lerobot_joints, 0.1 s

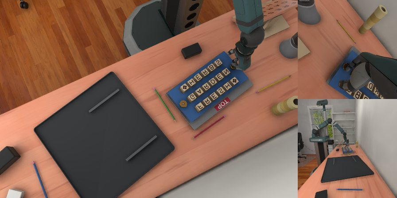R joints -98 51 88 36 0, -26 532 828, 7 -52 -85, -11 85 -52, 21, tips 15 22 124, 14 73 125, 7 43 74. Torso joints 637. Base. Camera 477 768 1849, -10 -22 -97, -90 44 0
{"j1.pos": -97.6, "j2.pos": 50.8, "j3.pos": 87.7, "j4.pos": 35.9, "j5.pos": 0.1, "grip.pos": 22, "thumb_x.pos": 15.0, "thumb_y.pos": 21.8, "thumb_z.pos": 124.1, "index_x.pos": 14.5, "index_y.pos": 72.9, "index_z.pos": 125.0, "middle_x.pos": 6.7, "middle_y.pos": 43.0, "middle_z.pos": 73.6, "t1.pos": 636.8, "forward.pos": 0.0, "left.pos": 0.0, "turn_left.pos": 0.0}

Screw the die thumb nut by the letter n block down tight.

{"j1.pos": -98.5, "j2.pos": 51.8, "j3.pos": 86.5, "j4.pos": 36.8, "j5.pos": 0.3, "grip.pos": 25, "thumb_x.pos": 14.8, "thumb_y.pos": 21.8, "thumb_z.pos": 124.1, "index_x.pos": 14.4, "index_y.pos": 78.2, "index_z.pos": 125.8, "middle_x.pos": 6.7, "middle_y.pos": 43.0, "middle_z.pos": 73.7, "t1.pos": 636.6, "forward.pos": -0.1, "left.pos": 0.0, "turn_left.pos": 0.0}
